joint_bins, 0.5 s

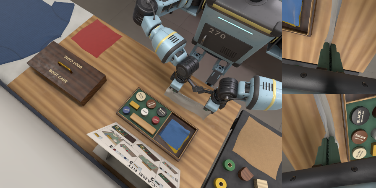R joints 117 24 -102 101 -85 80 -13, 459 -76 160, 0 -1 -100, 100 -2 0, 2. L joints 124 27 -111 104 100 -74 -18, 459 104 164, 0 0 -100, -100 2 0, 2. Torso joints 464. Base. Camera 922 -33 969, -37 -19 -91, -56 82 6

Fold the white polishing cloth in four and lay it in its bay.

118 129 123 133 116 118 133 0 117 128 123 131 115 137 135 0 128 128 128 128
